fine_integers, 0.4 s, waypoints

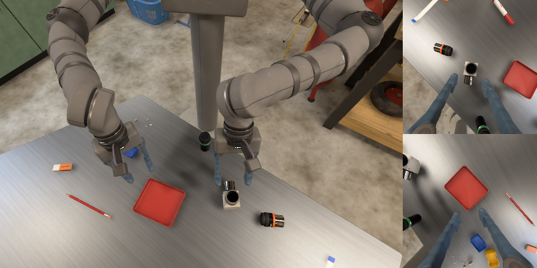R 686 -89 105, 13 12 -98, 67 -74 0, 47. L 669 172 110, 33 6 -94, 19 -98 0, 63. Camera 857 132 662, -49 -11 -87, -16 99 -3
68614,-8945,10498,-28621,-11033,-2526,4665,66905,17211,10980,-30516,-2930,-5316,6331

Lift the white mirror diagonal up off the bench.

68606,-8949,10497,-28617,-11029,-2537,4665,70124,17636,2938,-30460,-2939,-5440,6331
